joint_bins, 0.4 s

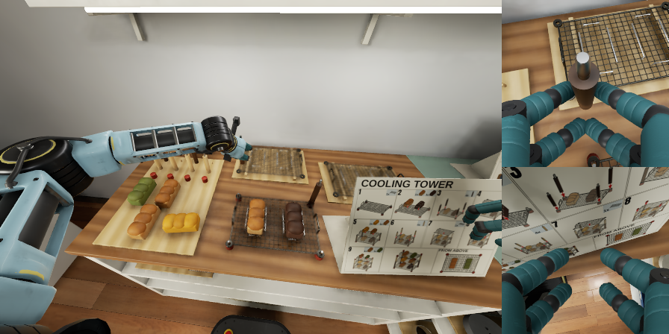R joints -32 71 59 118 -98 111 -67, 352 -482 1081, 17 -4 -99, -21 -98 0, 27, tips 19 -22 131, 19 21 131, -19 21 131, -19 -21 131. L joints 93 38 -95 100 -122 62 -31, 614 99 1035, 63 -13 -76, -21 -98 -1, 14, tips 19 14 130, 19 -16 131, -19 -5 127, -19 6 127. Torso joints 726. Base. Head 6 44. Camera 135 7 1430, 71 8 -69, 10 -99 0

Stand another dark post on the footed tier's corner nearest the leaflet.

128 128 128 128 128 128 128 60 128 128 128 128 128 128 128 128 128 128 128 128 132 105 124 154 119 139 154 1 128 128 128 128 128 128 128 128 128 128 128 128 127 128 128 128 128 128
